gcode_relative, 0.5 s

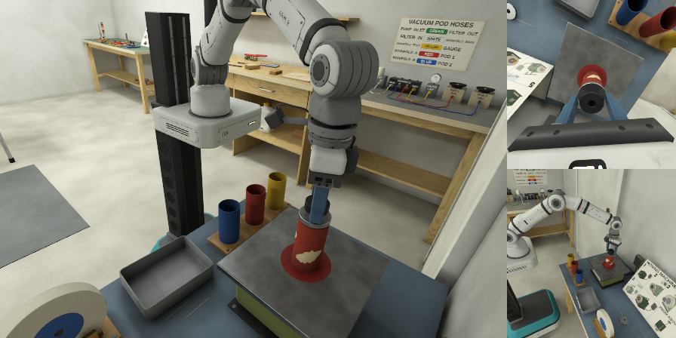R 656 -333 264, 1 0 -100, -42 91 -1, 51. Base. Camera 791 -710 549, -51 70 -50, 79 61 5

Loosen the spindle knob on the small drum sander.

G91 G1 X-0.1 Y0.0 Z0.1 A0.4 B0.6 C-60.1 S51.2
